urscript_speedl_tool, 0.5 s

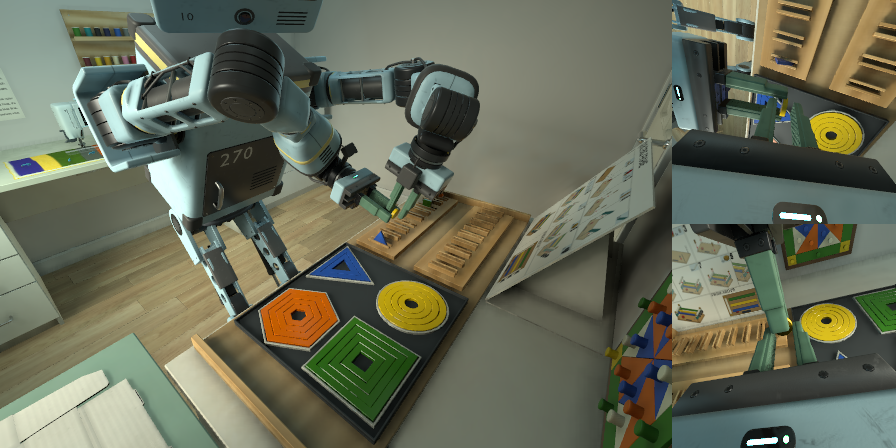R 111 319 576, 72 34 -61, -64 0 -77, 24. L 126 302 566, -27 94 22, 72 34 -61, 20. Base. Camera 1253, 0 51 86, 100 1 0

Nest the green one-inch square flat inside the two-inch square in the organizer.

speedl(in_tool([-0.029, 0.048, 0.017, 0.00, -0.32, 0.00]), a=5) # right
rq_move(215) # right
speedl(in_tool([0.051, -0.003, -0.019, -0.05, 0.04, 0.29]), a=5) # left
rq_move(208) # left
set_base([0.000, 0.000, 0.000])
